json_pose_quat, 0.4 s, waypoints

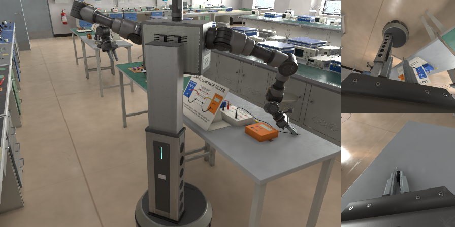R 267 -694 17, 6 -74 -67, -100 -8 -1, 11. L 178 531 372, -11 -43 -90, 97 -26 1, 30. Base. Camera -1416 -629 838, 83 38 -42, 41 -91 -1
{"right": {"position": [0.267, -0.694, 0.017], "rotation": [0.274, 0.669, -0.621, 0.302], "gripper": 0.011}, "left": {"position": [0.178, 0.531, 0.372], "rotation": [0.144, 0.774, 0.591, -0.178], "gripper": 0.030}, "base": [0.000, 0.000, 0.000]}

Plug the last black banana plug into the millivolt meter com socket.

{"right": {"position": [0.261, -0.677, 0.056], "rotation": [0.282, 0.704, -0.600, 0.256], "gripper": 0.000}}
